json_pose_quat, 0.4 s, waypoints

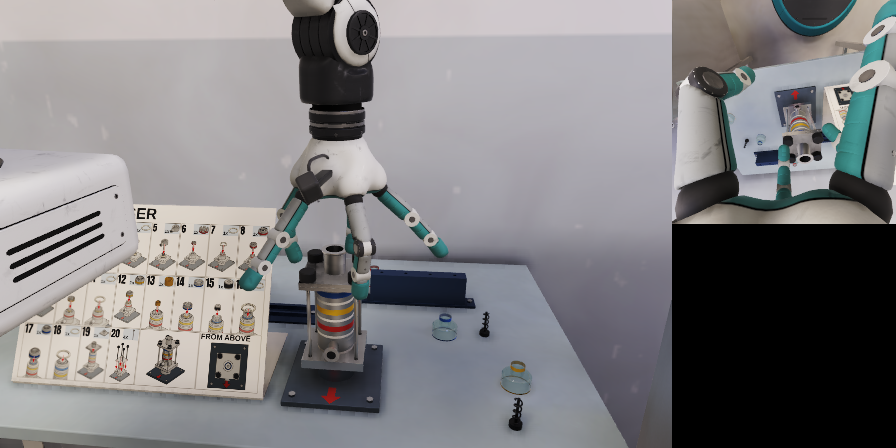R 380 -205 278, 0 0 -100, 81 58 0, 110, tips 0 -63 147, 112 -36 130, 37 51 146, -37 51 146, -113 -37 129. Base. Camera -143 -347 520, 91 25 -34, 26 -96 -1
{"arm": {"position": [0.380, -0.205, 0.278], "rotation": [0.000, 0.457, 0.890, -0.002], "gripper": 0.110, "thumb": [0.000, -0.063, 0.147], "index": [0.112, -0.036, 0.130], "middle": [0.037, 0.051, 0.146], "ring": [-0.037, 0.051, 0.146], "little": [-0.113, -0.037, 0.129]}, "base": [0.000, 0.000, 0.000]}

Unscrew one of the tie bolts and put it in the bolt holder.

{"arm": {"index": [0.113, -0.037, 0.129]}, "base": [0.081, -0.011, 0.093]}
